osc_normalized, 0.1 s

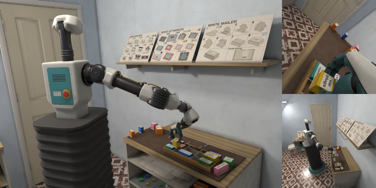R 296 -532 121, 12 4 -99, 50 86 9, 32, tips 15 23 124, 23 69 125, 7 70 125, -10 42 58, -22 41 53. Base. Camera -925 -729 699, 92 32 -21, 32 -95 -6

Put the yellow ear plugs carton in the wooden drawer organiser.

[0.002, -0.005, -0.013, 0.012, 0.006, 0.000, 0.64, 0.000, 0.000, 0.000, 0.000, 0.000, 0.000, 0.000, 0.000, 0.000, 0.000, 0.000, 0.000, 0.000, 0.000, 0.000, 0.000, 0.000, 0.000]
